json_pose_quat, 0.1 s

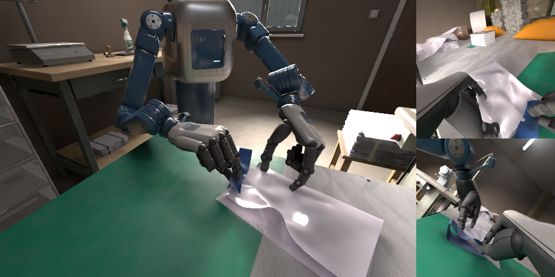R 825 -152 727, 46 39 -80, 62 50 61, 0, tips 21 63 177, 23 82 179, 9 64 89, -14 61 79, -31 60 72. L 861 -22 720, 12 -41 -90, -96 -27 -1, 46, tips 25 -20 177, 22 -112 178, 9 -62 104, -14 -58 92, -30 -56 83. Camera 1182 -333 1062, -83 27 -49, 31 95 0
{"right": {"position": [0.825, -0.152, 0.727], "rotation": [0.131, 0.406, 0.856, 0.292], "gripper": 0.000, "thumb": [0.021, 0.063, 0.177], "index": [0.023, 0.082, 0.179], "middle": [0.009, 0.064, 0.089], "ring": [-0.014, 0.061, 0.079], "little": [-0.031, 0.060, 0.072]}, "left": {"position": [0.861, -0.022, 0.720], "rotation": [0.131, 0.776, -0.591, 0.176], "gripper": 0.046, "thumb": [0.025, -0.020, 0.177], "index": [0.022, -0.112, 0.178], "middle": [0.009, -0.062, 0.104], "ring": [-0.014, -0.058, 0.092], "little": [-0.030, -0.056, 0.083]}}

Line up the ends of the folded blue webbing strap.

{"right": {"position": [0.826, -0.151, 0.728], "rotation": [0.132, 0.406, 0.856, 0.291], "thumb": [0.022, 0.065, 0.174], "index": [0.024, 0.074, 0.175], "middle": [0.009, 0.063, 0.095], "ring": [-0.014, 0.059, 0.085], "little": [-0.030, 0.058, 0.077]}, "left": {"position": [0.860, -0.021, 0.706], "rotation": [0.129, 0.778, -0.590, 0.171], "gripper": 0.045, "thumb": [0.021, -0.021, 0.177], "index": [0.021, -0.112, 0.178], "little": [-0.030, -0.056, 0.082]}}
